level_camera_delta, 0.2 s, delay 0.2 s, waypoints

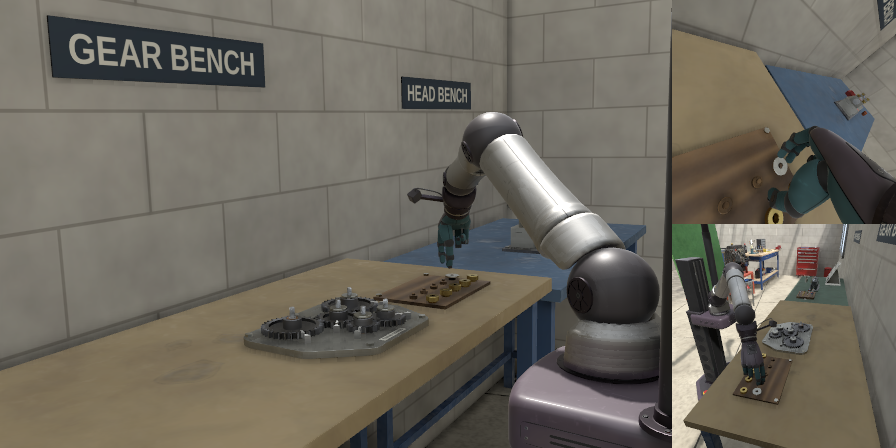R 261 327 1609, 0 100 0, 2 0 100, 44, tips 15 17 124, 24 76 126, 6 76 125, -10 40 66, -21 40 59. Base. Camera 1241, 0 14 99, 100 3 0

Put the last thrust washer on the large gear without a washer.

R517521531501500500499t500501500i500500500m500500500r500500500l500500500 B500500500
